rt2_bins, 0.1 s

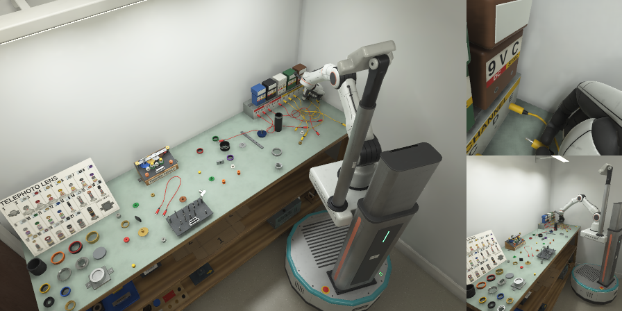R 828 -89 835, 25 16 -95, 37 -93 -6, 0, tips 25 53 155, 26 79 156, 9 64 89, -14 62 79, -31 60 72. Base. Camera -751 734 2110, 69 -12 -72, -24 -97 -7

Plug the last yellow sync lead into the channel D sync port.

0 134 131 129 124 135 130 255 128 128 128 128 128 128 128 128 128 128 128 128 128 128 128 128 128 128
